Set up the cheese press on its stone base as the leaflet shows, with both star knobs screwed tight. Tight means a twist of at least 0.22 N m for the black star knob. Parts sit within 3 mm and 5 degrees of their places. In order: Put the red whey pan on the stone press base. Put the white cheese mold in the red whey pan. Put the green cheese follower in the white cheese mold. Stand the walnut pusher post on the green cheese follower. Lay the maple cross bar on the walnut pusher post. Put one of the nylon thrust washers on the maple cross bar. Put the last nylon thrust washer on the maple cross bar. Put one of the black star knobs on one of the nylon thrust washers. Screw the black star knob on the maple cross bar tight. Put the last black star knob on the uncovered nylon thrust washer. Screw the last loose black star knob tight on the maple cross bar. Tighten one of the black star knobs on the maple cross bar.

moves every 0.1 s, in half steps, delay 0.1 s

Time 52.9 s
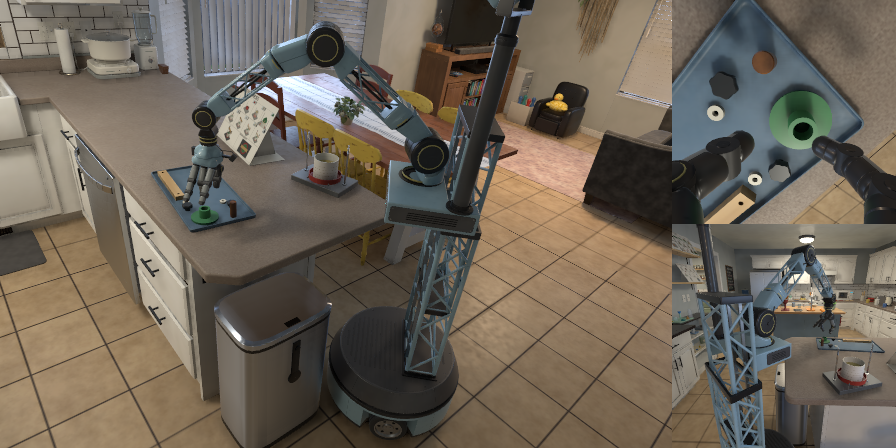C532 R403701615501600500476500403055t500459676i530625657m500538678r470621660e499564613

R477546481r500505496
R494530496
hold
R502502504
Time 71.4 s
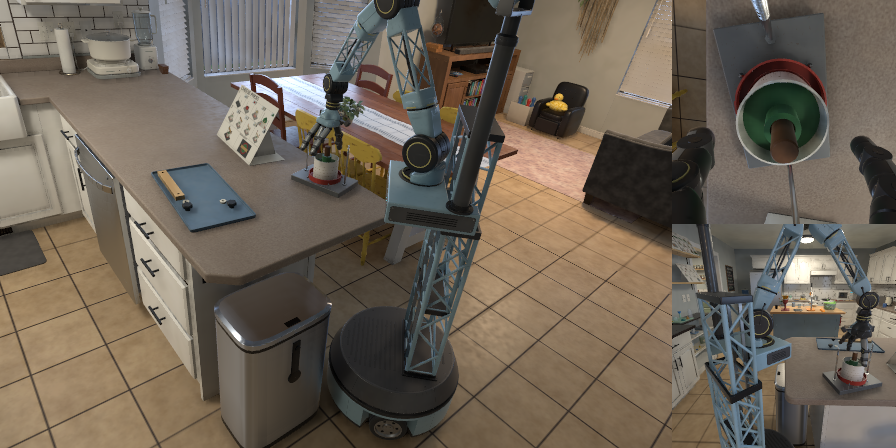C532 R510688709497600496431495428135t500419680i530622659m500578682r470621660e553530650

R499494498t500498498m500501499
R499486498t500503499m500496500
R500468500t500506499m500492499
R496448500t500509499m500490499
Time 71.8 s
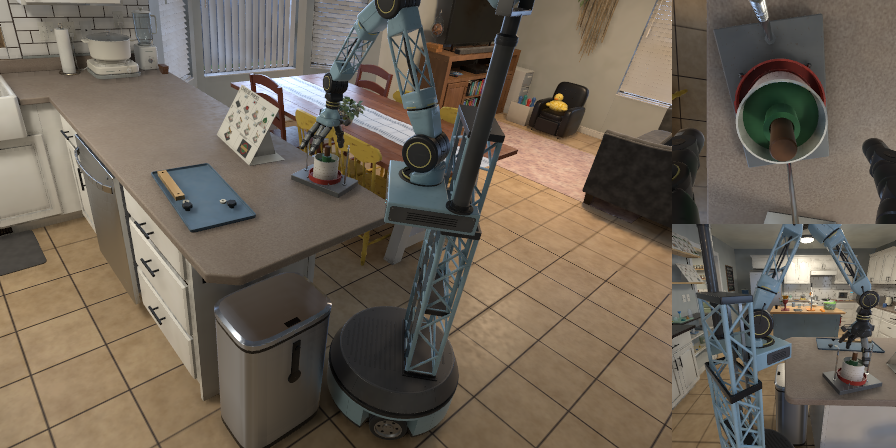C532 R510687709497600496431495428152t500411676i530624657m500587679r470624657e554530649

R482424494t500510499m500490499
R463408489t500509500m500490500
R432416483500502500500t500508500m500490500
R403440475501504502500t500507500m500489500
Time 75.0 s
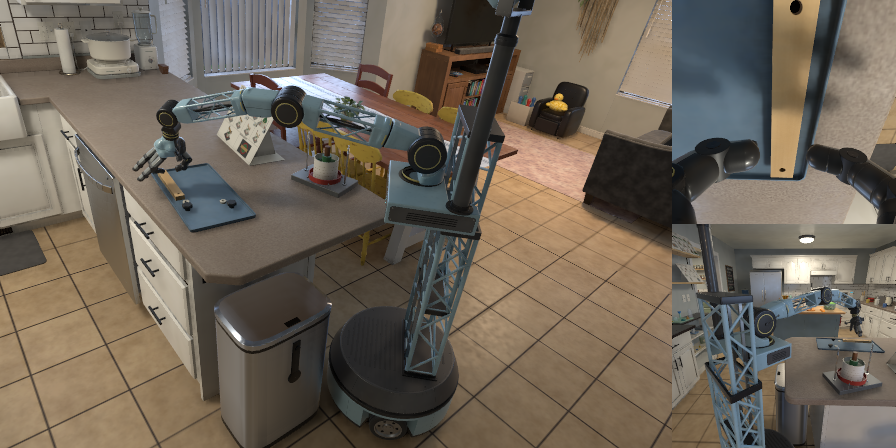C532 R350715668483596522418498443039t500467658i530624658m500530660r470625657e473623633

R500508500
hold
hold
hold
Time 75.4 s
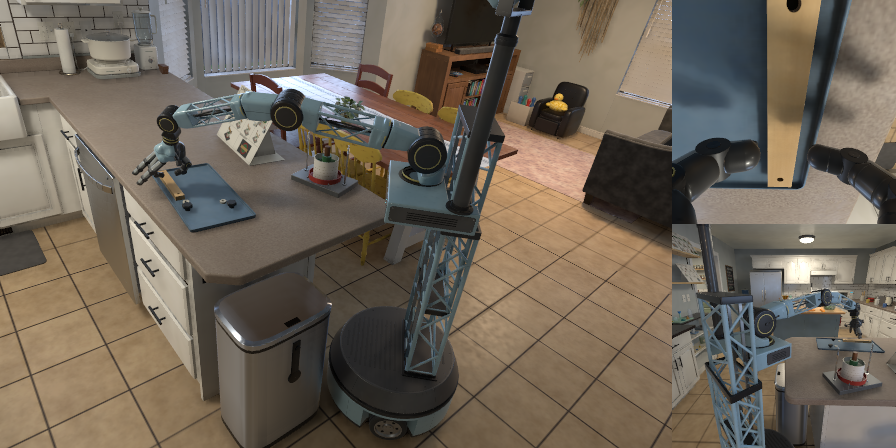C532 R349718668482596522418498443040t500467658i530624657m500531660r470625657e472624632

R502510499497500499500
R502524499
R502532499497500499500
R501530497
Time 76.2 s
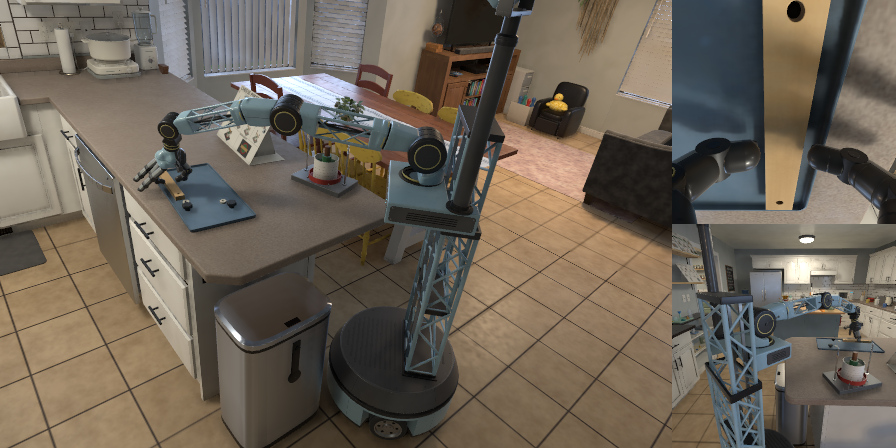C532 R350725667483597520418497443040t500467658i530625657m500531660r470625657e472629633

R501500502
hold
hold
hold
R500498500500502500500t500504500m500496500
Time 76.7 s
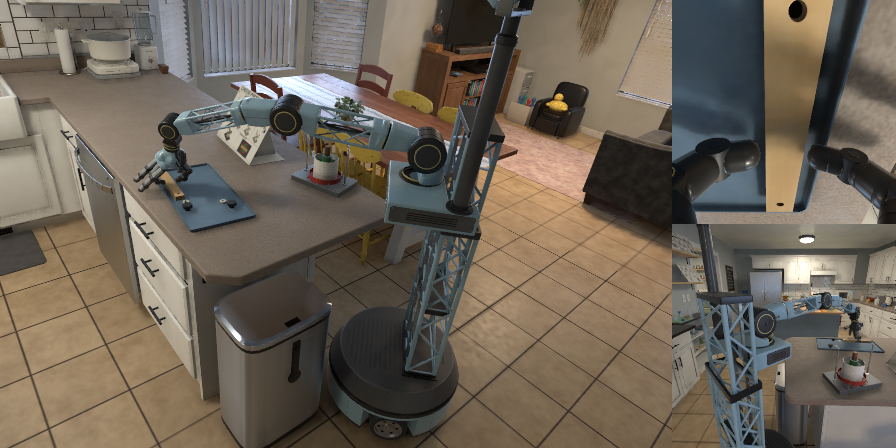C532 R350726667483596520418497443040t500467658i530625657m500531660r470625657e472629633

Rt500508500m500493500
Rt500510500m500490500
Rt500500499m500499499
Rt500502498i500496503m500495497r500497503
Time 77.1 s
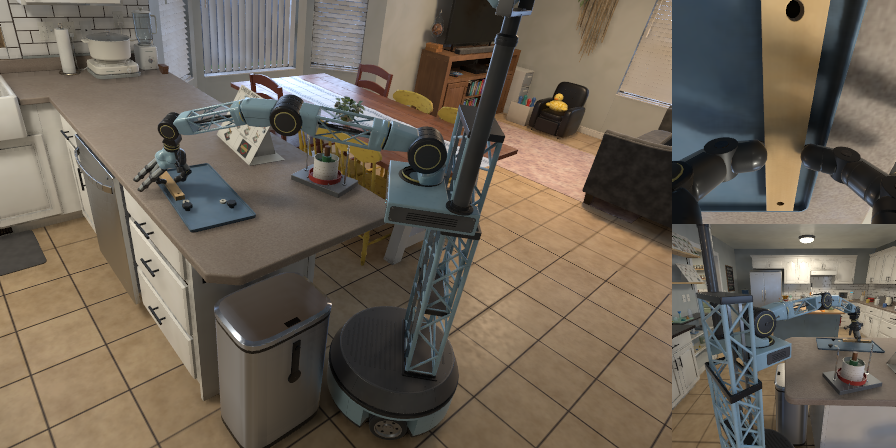C532 R350725667483596520417497444028t500474659i530625657m500525661r470625657e472630633

Rt500505496i500493506m500489494r500493506
R500500500t500508496i500492506m500486494r500493506
Ri500492506r500492506
Rt500509496i500492506m500485494r500492506
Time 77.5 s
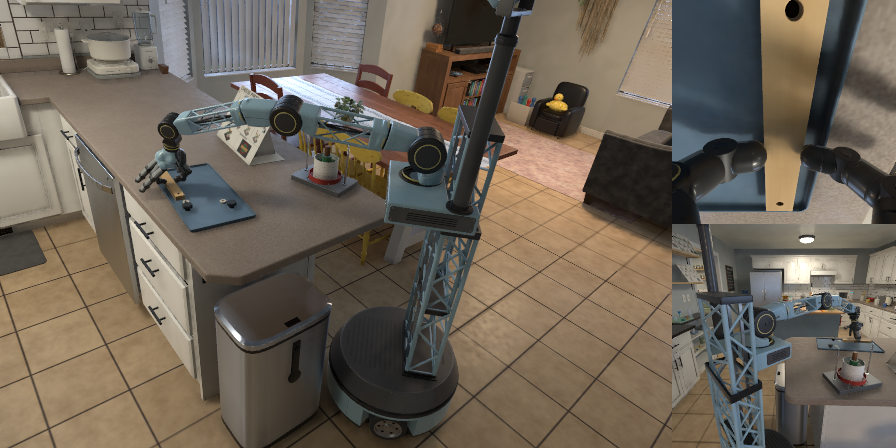C532 R350725667483596520417497444028t500473658i530617663m500524660r470619662e472630633

R500494500i500492505r500492506
R500486500i500492505r500492505
R503464501i500492505r500492505
R509446501500498500500i500492505r500492505
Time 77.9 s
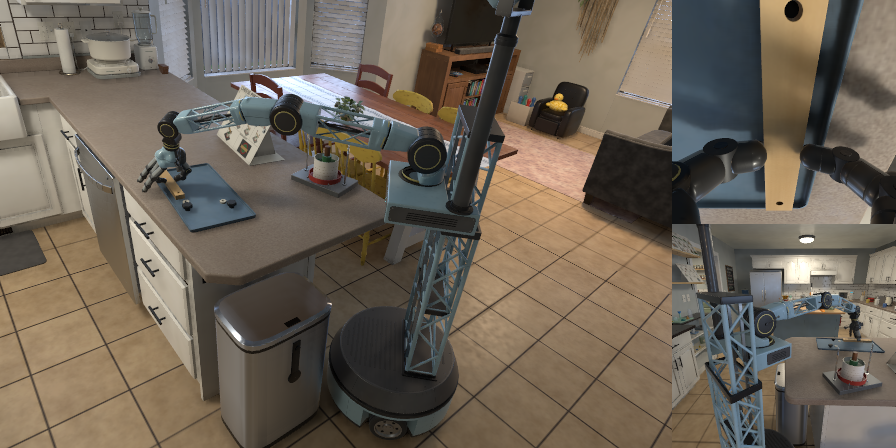C532 R349724667483596520417497444028t500473658i530609668m500524660r470610668e472629633

R524432505i500492505r500492505
R539430510i500491504r500494503
R549434514499498498500e530394488
R561448516499496498500e535396490
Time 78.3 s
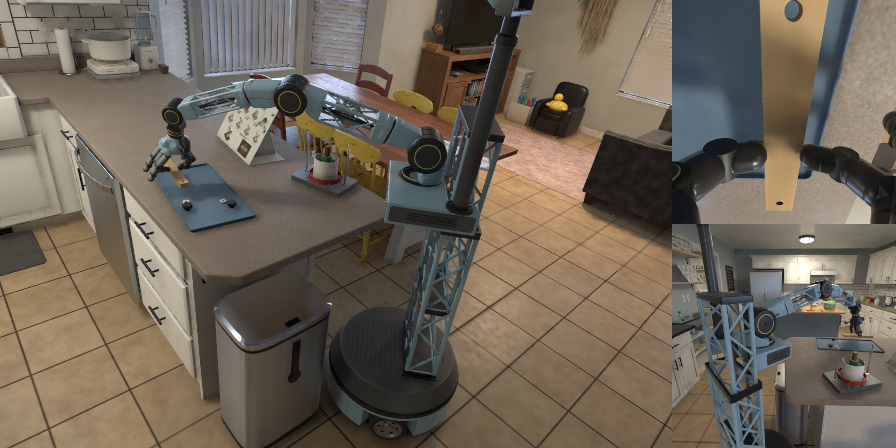C532 R356710669482596520418497443028t500473658i530597675m500524660r470600674e475611632

R570460517i500498501r500497501
R581464523499496498500
R591466527499494498500r500496502
R600468528501492497500
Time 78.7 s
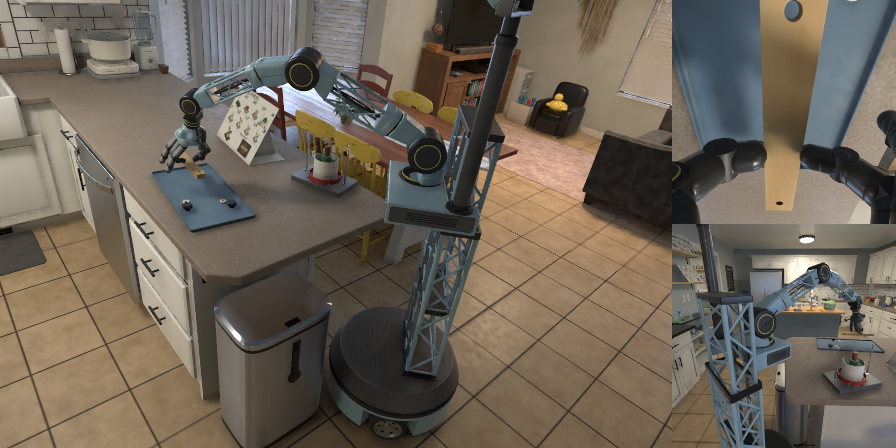C532 R372701673482596519420497440027t500473658i530594676m500524660r470597675e484588631

R609466528501492497500
R612464529499492498500
R613464531499492498500
R613466531499492498500
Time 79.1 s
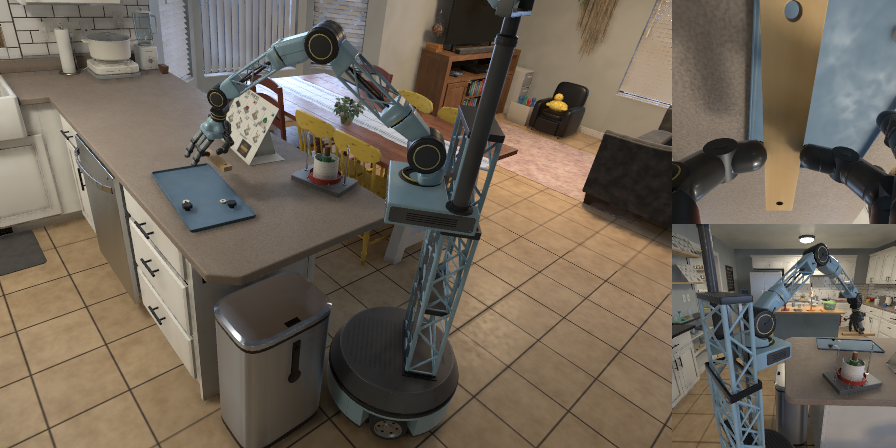C532 R395694679480596518424497435027t500473658i530594676m500524660r470595677e499566634

R613466531499492498500
R613466531499490498500
R613466531499490498500
R613466531498492496500
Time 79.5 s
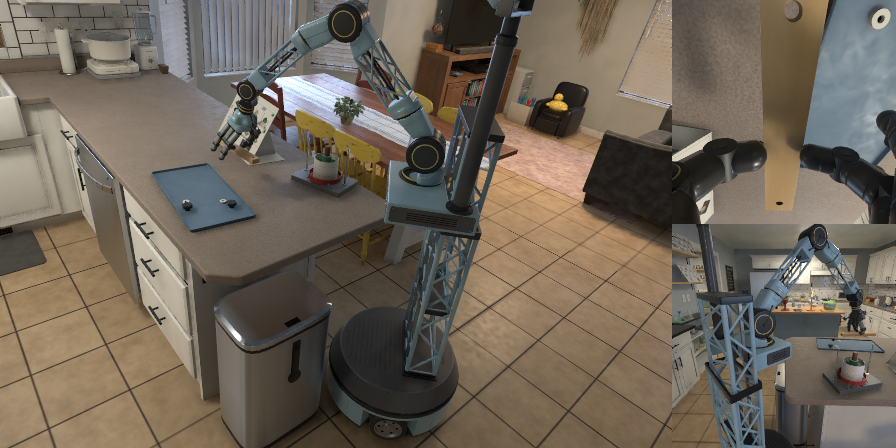C532 R420687686479596517430497429027t500473658i530594676m500524660r470595677e516549639

R613464531498492496500
R611464534501492497500
R613466533499492498500
R613466531499492498500
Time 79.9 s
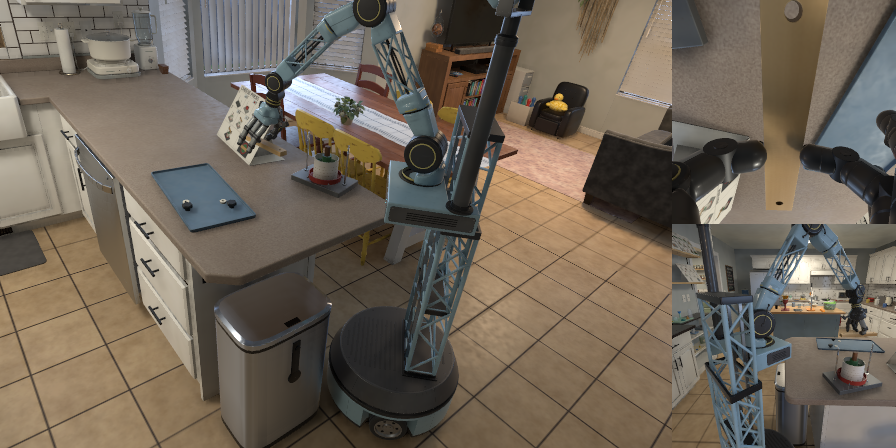C532 R445679692478596516434497425028t500473658i530594676m500524660r470595677e535537642

R613466533499492498500
R613466531499492498500
R613466531499492498500
R611464534499492498500
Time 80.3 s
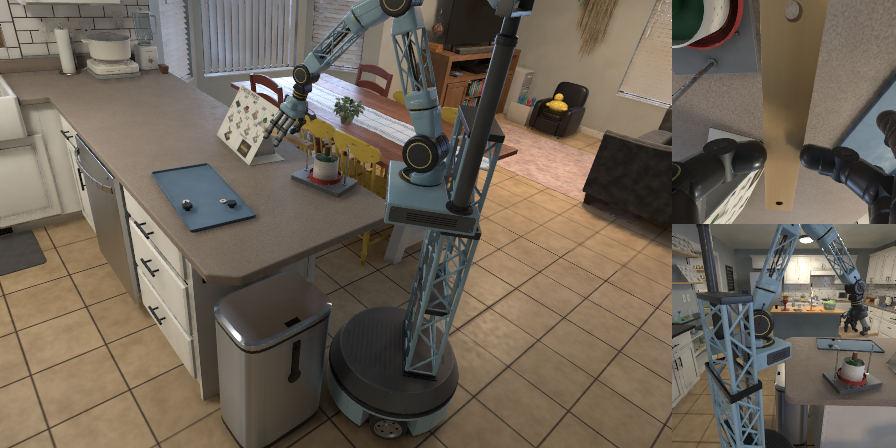C532 R470672699477596514440497420027t500473658i530594676m500524660r470595677e556528643

R611464534499492498500
R613466531499492498500
R611470532499494498500
R602480531501496497500
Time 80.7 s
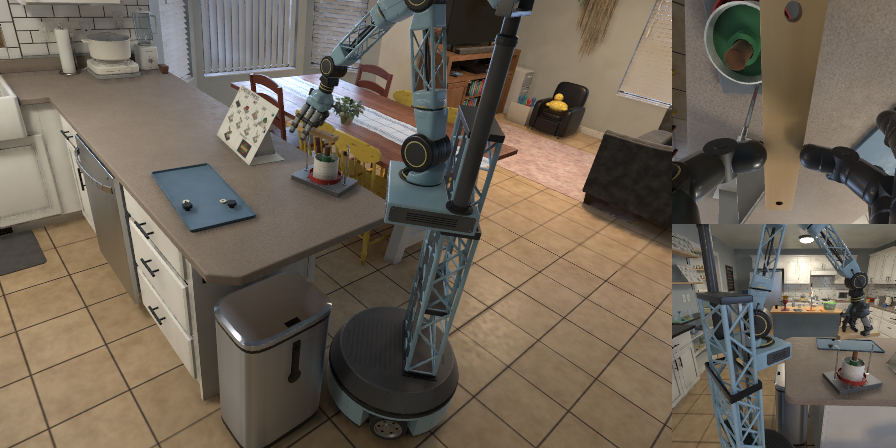C532 R494665705476596512445497417027t500473658i530594676m500524660r470595677e574523639

R577506524
R550526516
R523528508
R505518502499500498500
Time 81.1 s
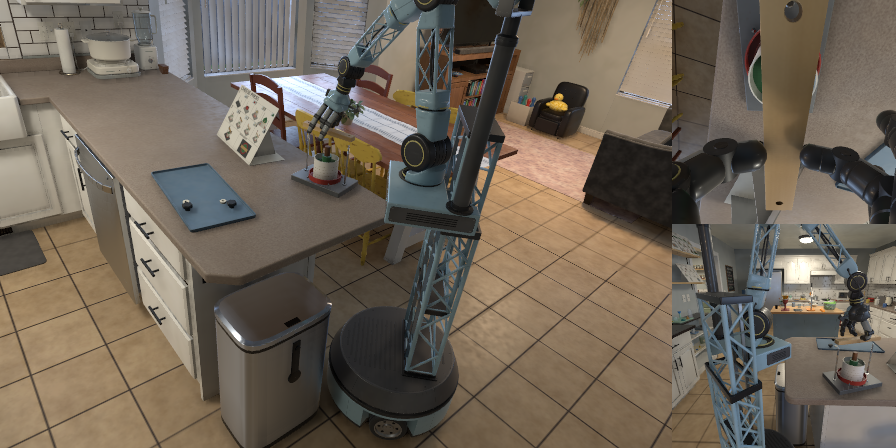C532 R510667710476596512446497416027t500473658i530594676m500524660r470595677e581521636

R500506500
hold
hold
R499504498
R501508497
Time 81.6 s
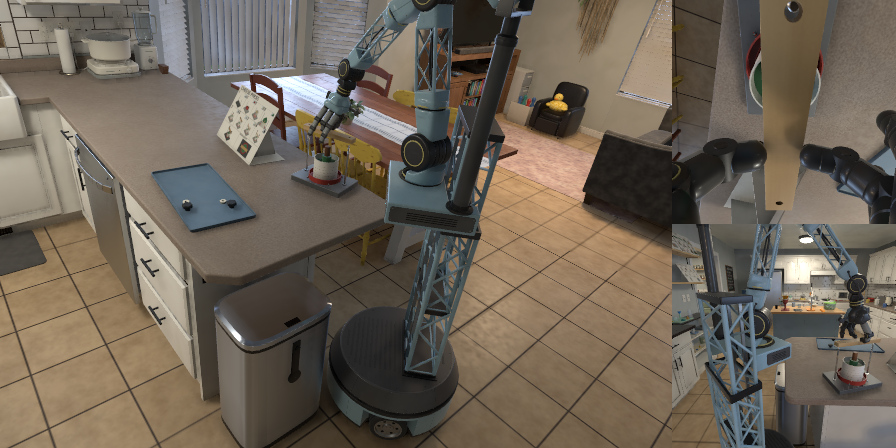C532 R510668710477596512446497416027t500473658i530594676m500524660r470595677e580522637

R503516497
R503522497499500503500
R500528500
R500530500
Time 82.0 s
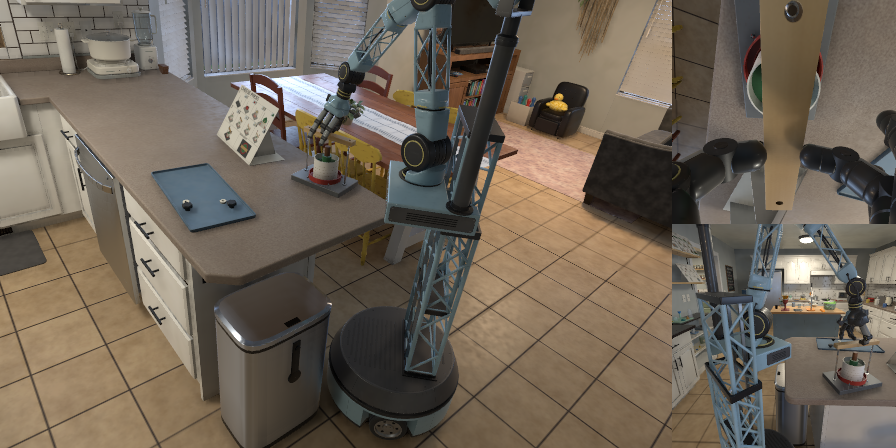C532 R510672709476596512446497416027t500473658i530594676m500524660r470595677e579522639

R500532500
R502532499
R500524500
R500514500
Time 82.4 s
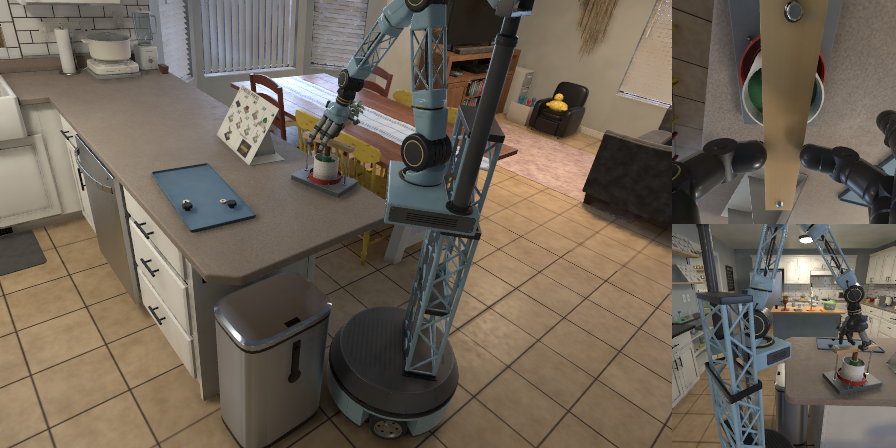C532 R510679709476596512446496416027t500473658i530594676m500524660r470595677e575523644

hold
hold
hold
R500502500t500507497m500489495
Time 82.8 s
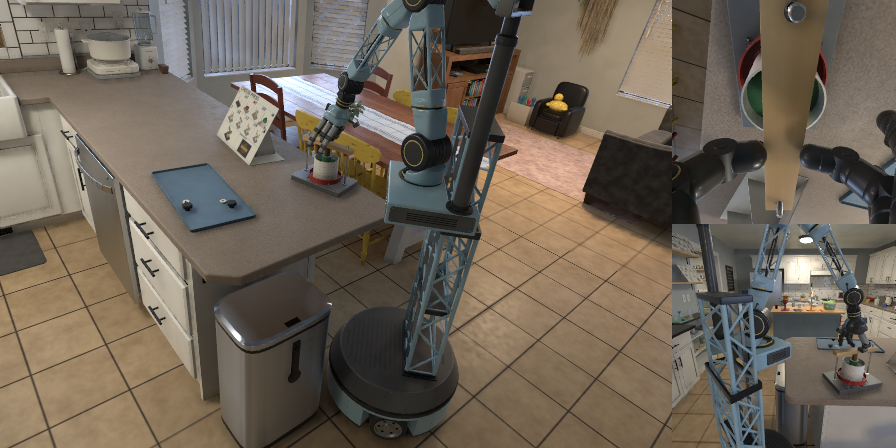C532 R510681709476596512446496416028t500473658i530594676m500524660r470595677e574524646

Rt500502499m500496498
Rt500499500m500501500
hold
Rt500498500
R500498500t500497500i500509496m500503500r500509496
R500494500t500496500i500519490m500505500r500517491
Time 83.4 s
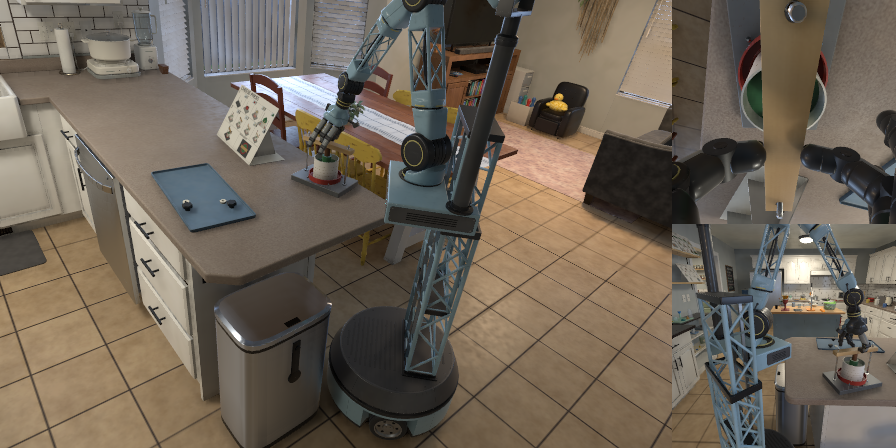C532 R510681709476596512446496416029t500472658i530594676m500525660r470595677e574524646

R500486500i500520489r500521487
R499472498i500517488r500518488
R494458496i500512490
R473446481i500509493r500509493
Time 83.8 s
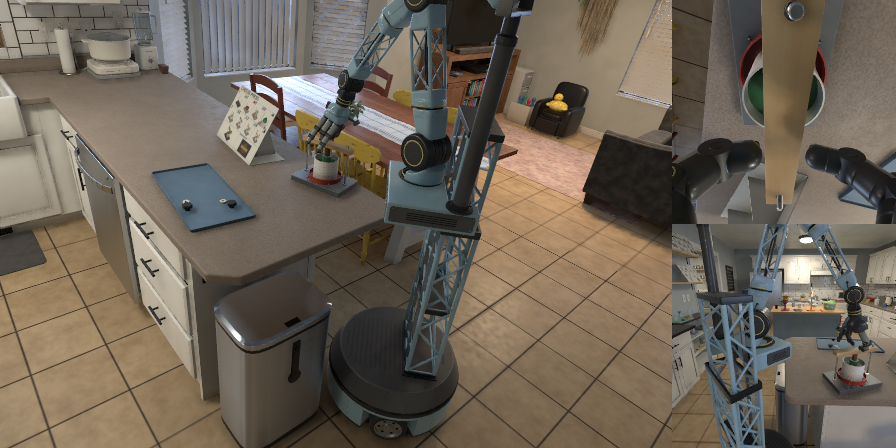C532 R510678709475596512446496416037t500469658i530615665m500529660r470615665e576523643

R448444468497498499500i500506495
R424474452497496497500
R406510441496496495500i500501499r500502498
R399532438495494493500
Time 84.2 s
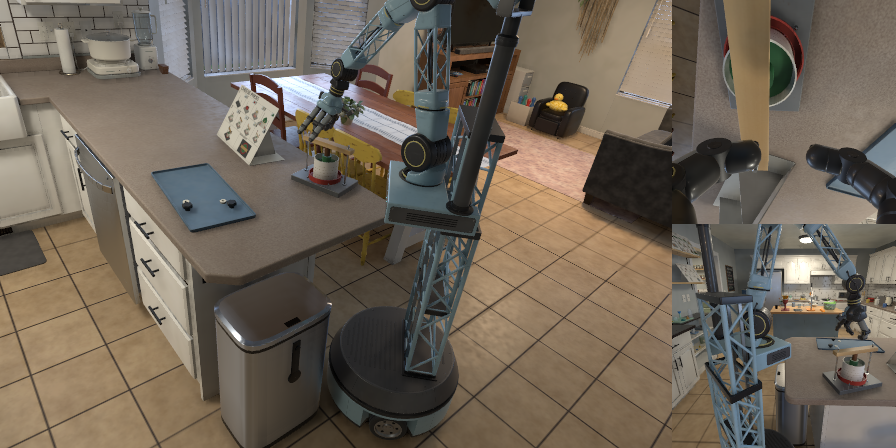C532 R502668704476596511447496415038t500468658i530624658m500529660r470623659e577522637

R400538437495494493500e422520520
R404538436495494493500
R401540435495492493500
R400540437496492495500
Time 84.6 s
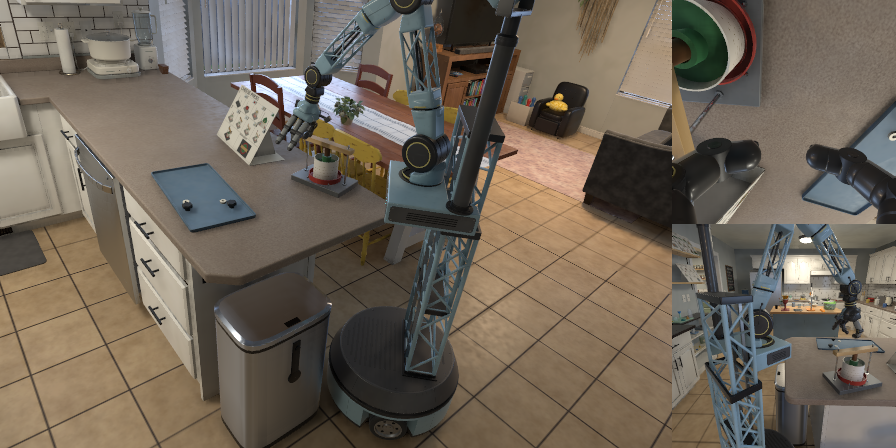C532 R478676689482598506450496413038t500468658i530625657m500529660r470623659e561526641

R403538438494494496500
R405538438496494495500
R404538436496492495500
R402538437495492493500
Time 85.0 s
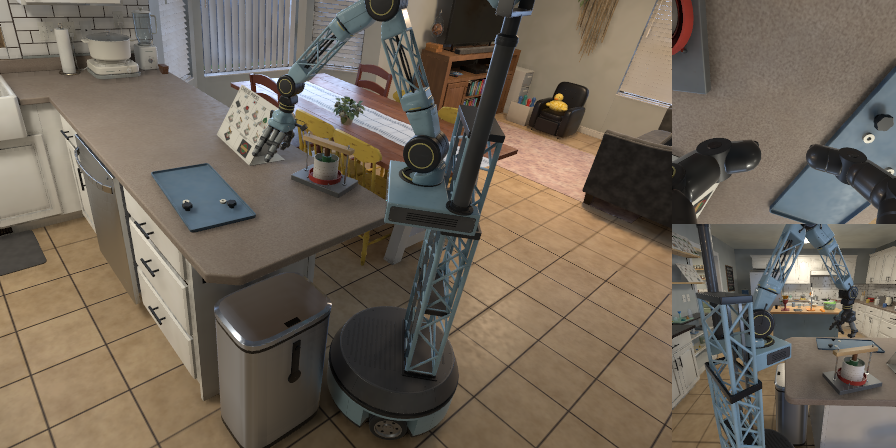C532 R457684675487599502455496411038t500468658i530625657m500529660r470623659e542534643

R403538438495494493500
R403540438496494495500
R405540438496492495500
R405540438496494495500e419562482
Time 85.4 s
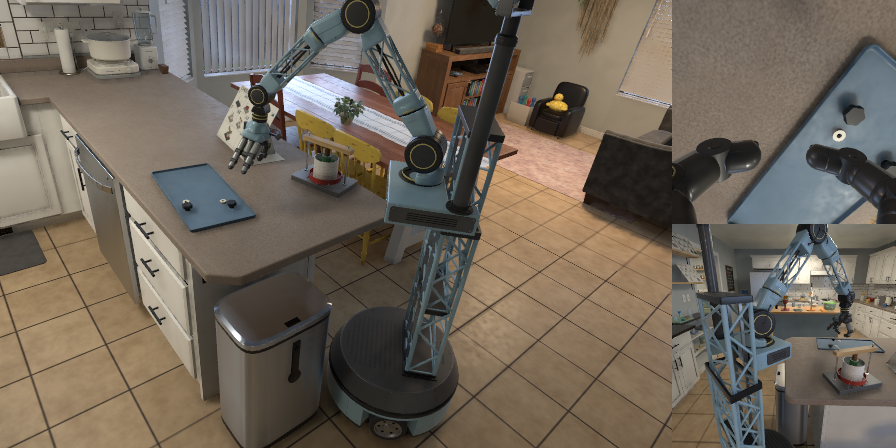C532 R436693661493600498459495409038t500468658i530625657m500529660r470623659e523545642

R406546440496494495500
R414562445498494496500
R430576456499496498500
R455580471
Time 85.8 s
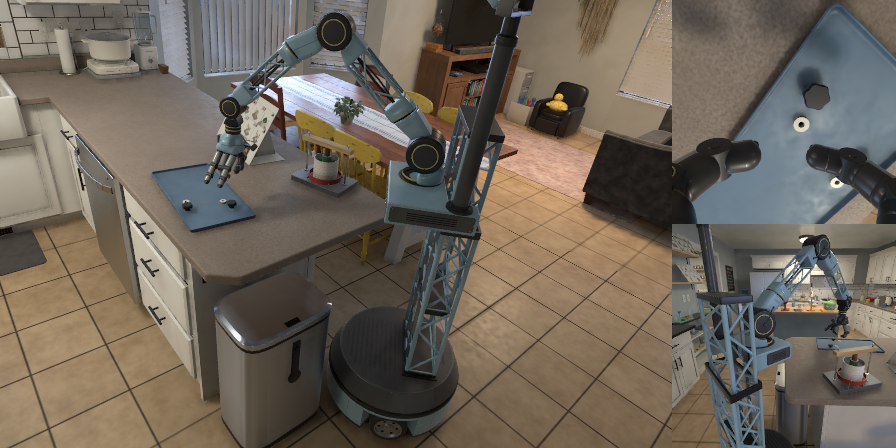C532 R416704648498600496463495407038t500468658i530625657m500530660r470623659e505560638

R477574486
R492552497499500503500
R500530500
R501512502
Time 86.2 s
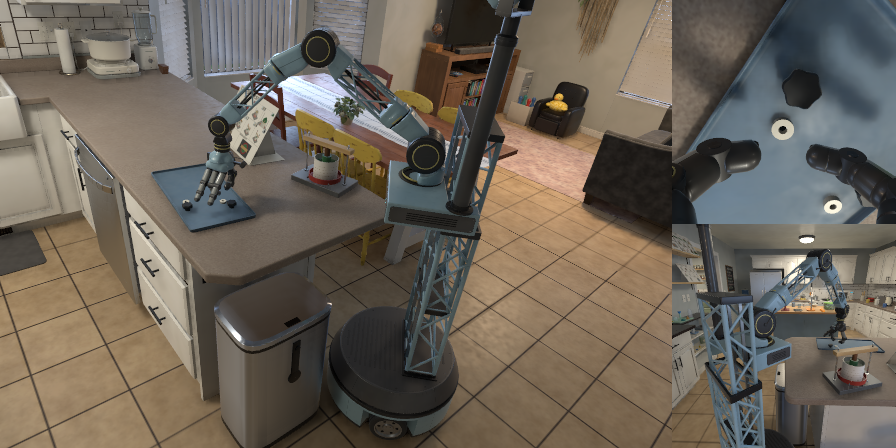C532 R409719644499600495464495407038t500468658i530625657m500530660r470623659e495572638

hold
hold
hold
hold
R500512500t500504500m500496500r500502498
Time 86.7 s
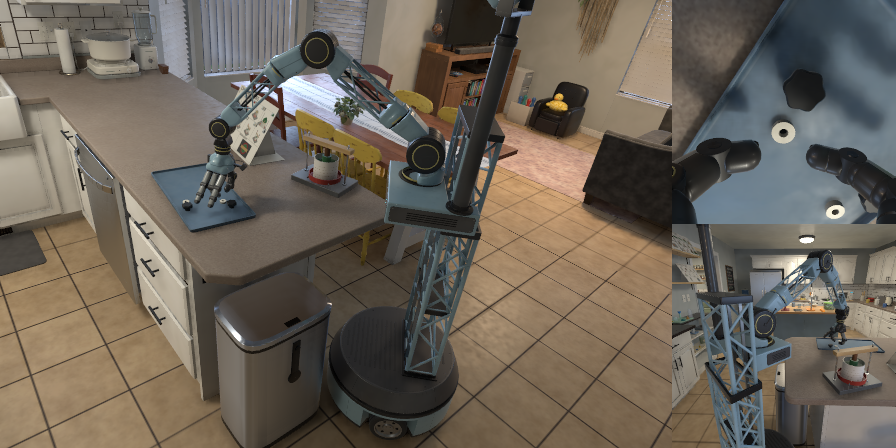C532 R409721644498600495464495407038t500468658i530625657m500530660r470623659e495573638

R499526498t500502499m500498499
R499532498t500504499i500496504m500493498r500499500
R499530498t500502500i500501500m500498500r500503497
R500524500t500501500i500499500m500497500r500503497
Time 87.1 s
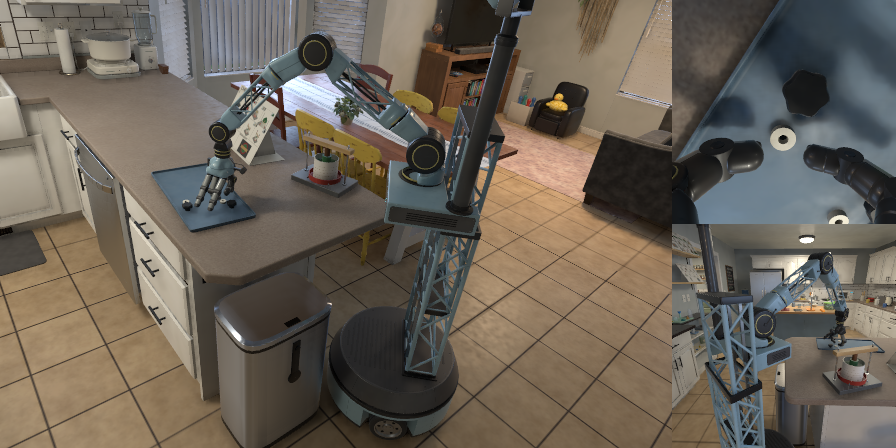C532 R409725644498600495464495407032t500471657i530624657m500526659r470621660e493575639

R498514501t500504499i500497502m500493498r500502499
R500506500t500501500i500501499m500500501r500505496
Ri500503497m500502501
Ri500507494
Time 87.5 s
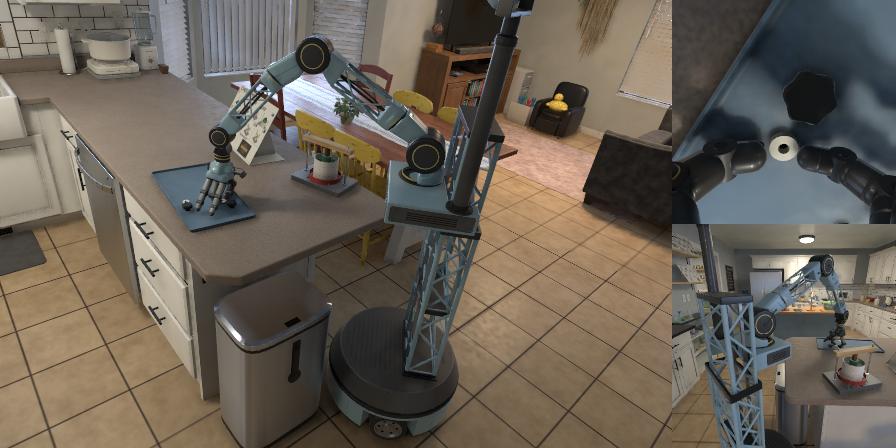C532 R409729644498600495464495407024t500473657i530618663m500521658r470621660e491577639

Ri500505496
Rt500502500i500505495m500498500
Rt500505500m500495500
Rt500505500
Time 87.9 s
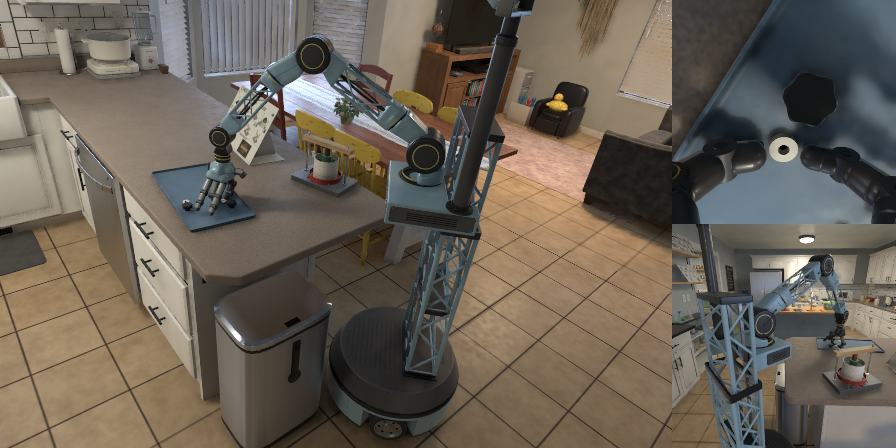C532 R409729644498600495464495407028t500473658i530623658m500524660r470624657e491577639

Rt500504500i500501499m500495500
Rt500503500m500495500
Rt500498500m500499500
Rt500500499i500497503m500497498r500498502
Rt500501498i500494505m500496497r500495504
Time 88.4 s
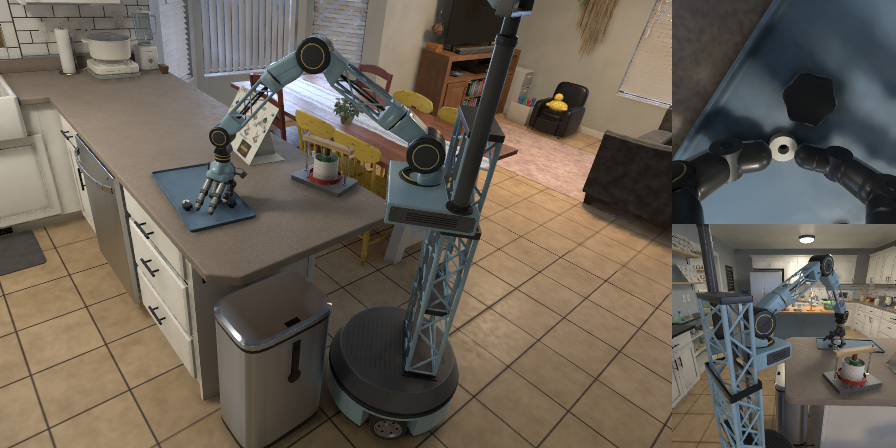C532 R409729644498600495464495407019t500477658i530625656m500519660r470624657e491577639

Rt500503499i500493506m500495498r500494505
Ri500492506r500493505
R500494500i500492506r500492506
R501484502t500502499i500492506m500497499r500492506
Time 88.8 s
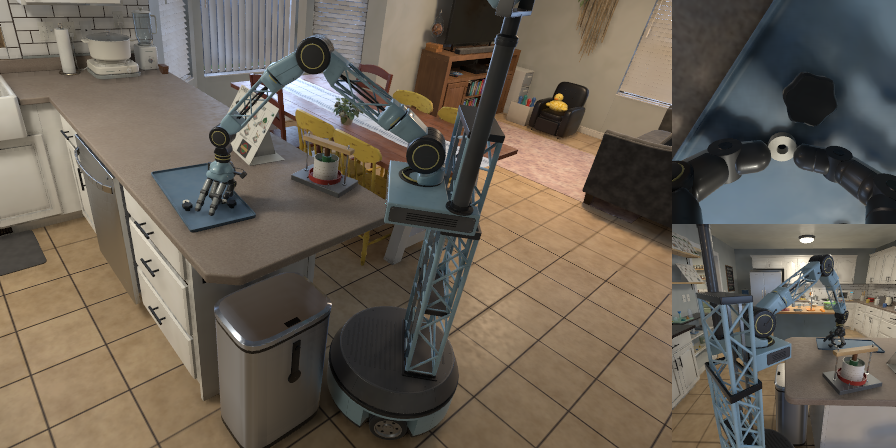C532 R409729644498600495464495407018t500477657i530618662m500518660r470618662e491577639

R503466501t500502499i500492505r500492505
R508446503i500494504r500494504
R526426511
R547416519500502500500
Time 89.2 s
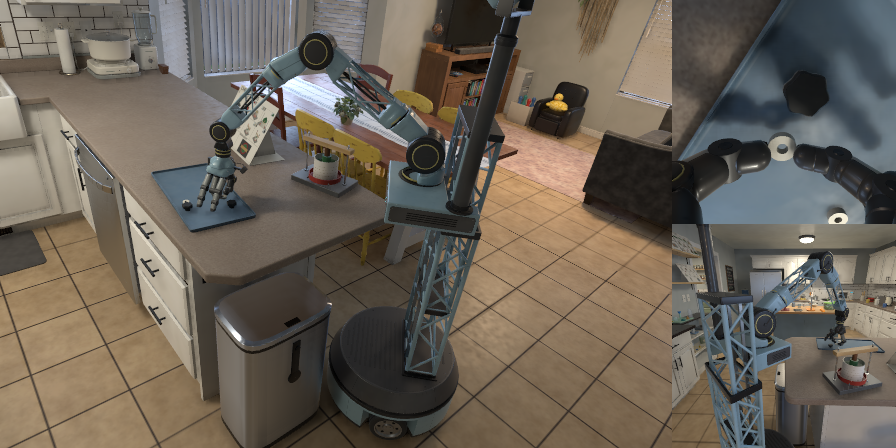C532 R409724644498600495464495407018t500477658i530609669m500518660r470609668e494573639

R569420530500504500500t500503499m500496499r500499501e564424502
R587434538499506498500i500498501m500495498r500497501
R597448540499506498500t500504499i500495503r500496502
R603454546499508498500t500504498i500493504m500494497r500494503
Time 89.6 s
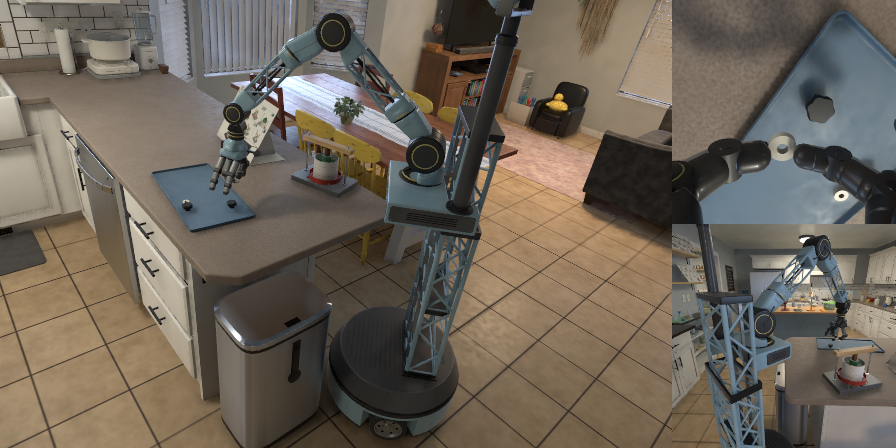C532 R421707649497600495462494408018t500477658i530607670m500518660r470607670e508556640

R605456545501508497500t500505498i500493504m500493497r500493504
R605458543501506497500i500494503m500492496r500493504
R605458543498506496500i500495502r500494503
R605458545498508496500
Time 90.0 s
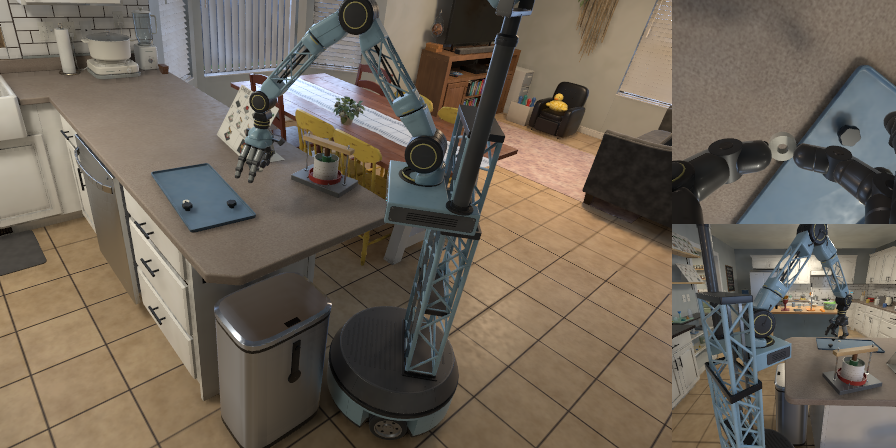C532 R446696659496600496457495410018t500477658i530599674m500518660r470599674e526543642

R605458545499508498500i500497501
R605458543499508498500
R605458543501508497500
R605458545501508497500
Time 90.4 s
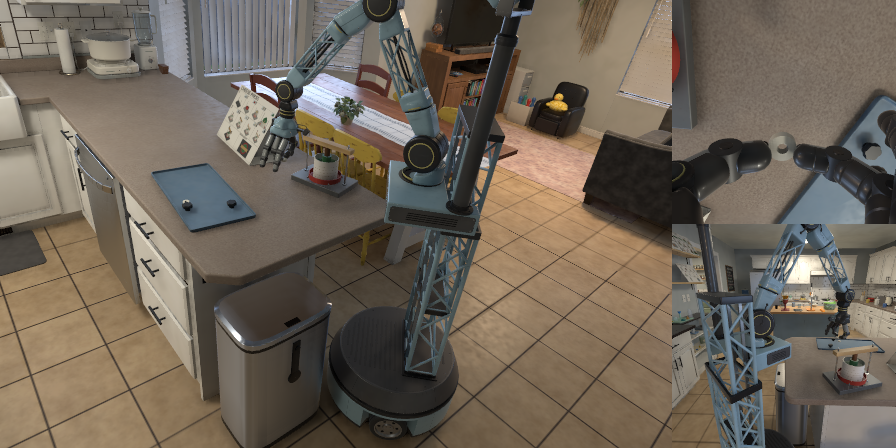C532 R469686668496600495452494413018t500477658i530595676m500518660r470596676e545532643

R605458545499506498500
R605458545499506498500
R605458543501508497500
R605458543500508496500
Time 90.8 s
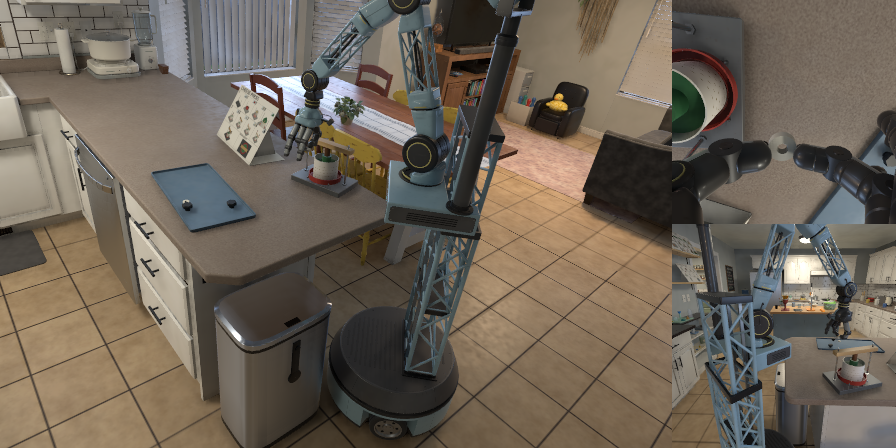C532 R492677678496600496447494415018t500477658i530595676m500518660r470596676e564525639

R603458544498508496500
R603458546499506498500
R605460545501506497500
R600468543
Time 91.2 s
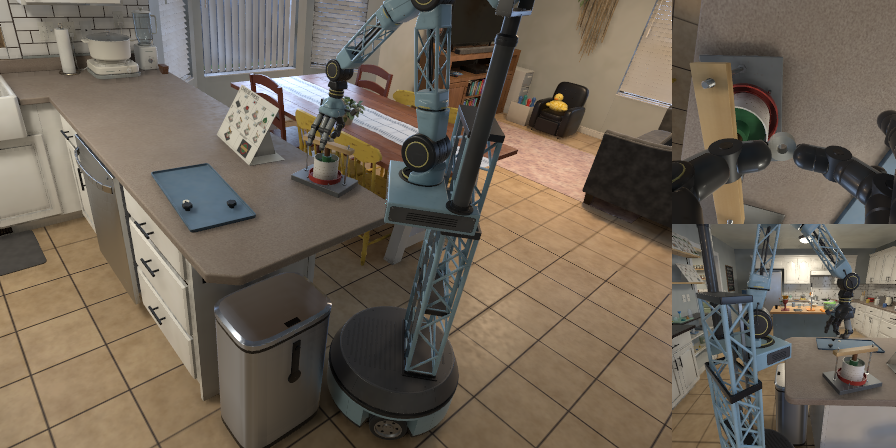C532 R514668687496600495443494418018t500477658i530595676m500518660r470596676e580521632

R578496532
R551520524
R525528513
R509520505m500493497r500499501
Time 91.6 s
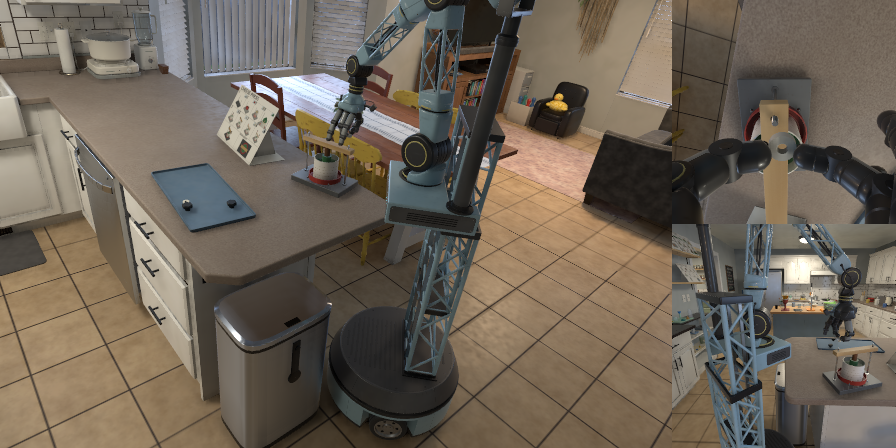C532 R530665694496600496442494419018t500477658i530595676m500518660r470596676e587520629

R501510502t500504498m500494498
R500502500500502500500t500502499i500503499m500497499r500502499
Ri500507497r500506497
Ri500509496r500508495
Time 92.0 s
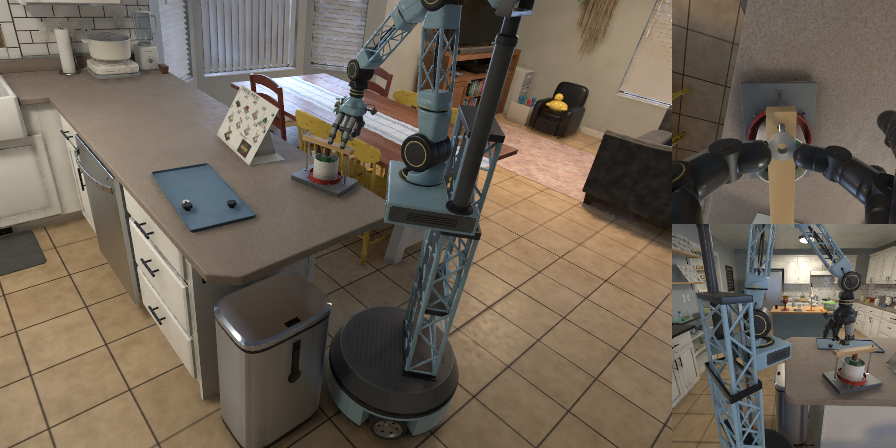C532 R532669695497600496441495419018t500477658i530595676m500518660r470595676e585520631

R500502500i500508496r500508496
R498508501
R496514502i500503498r500504498
R497520499
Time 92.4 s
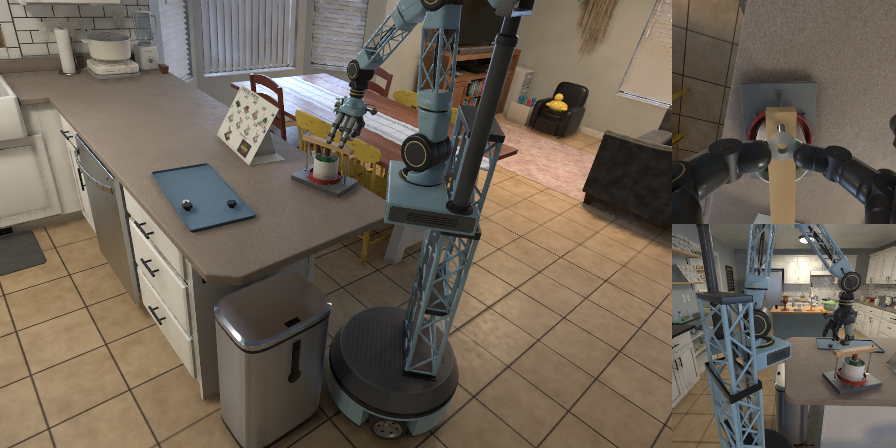C532 R532670695497600496441494420018t500477658i530605672m500518660r470605671e585520631

R499522498
R500518500
R500512500
R500510500
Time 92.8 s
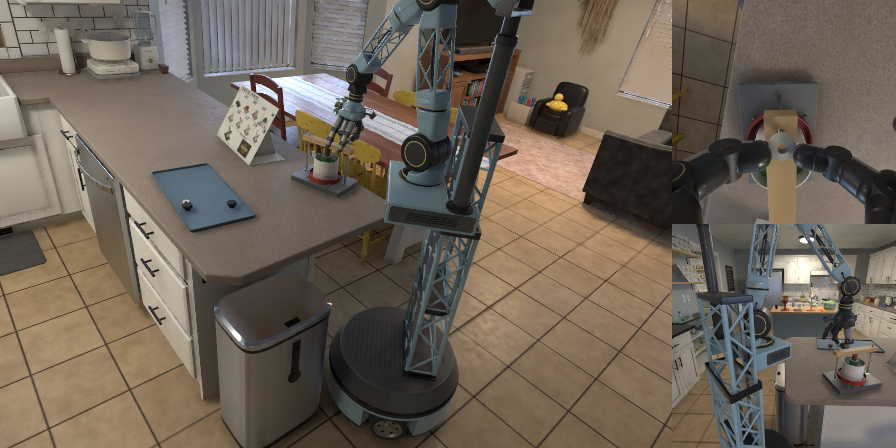C532 R532674695497600496441494420018t500477658i530606670m500518660r470606671e582521634

R500510500
R500512500
R500514500
R500516500
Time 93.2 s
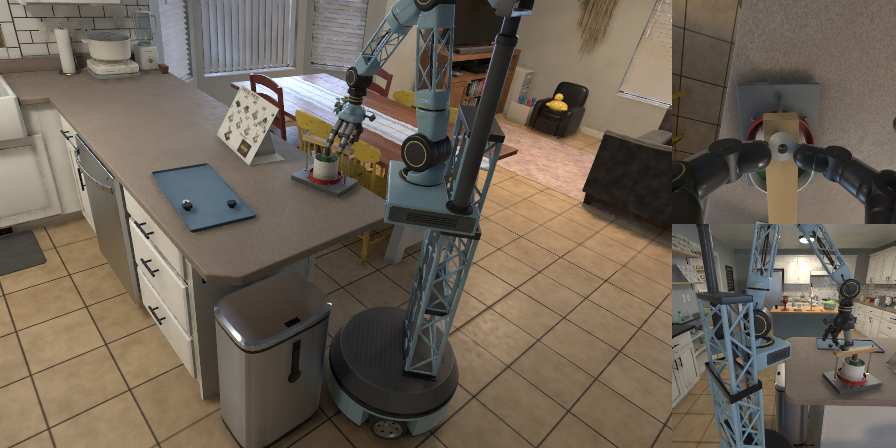C532 R532676695497600496441494420018t500477658i530606670m500518660r470606670e580521636

R500514500
R500508500
hold
hold
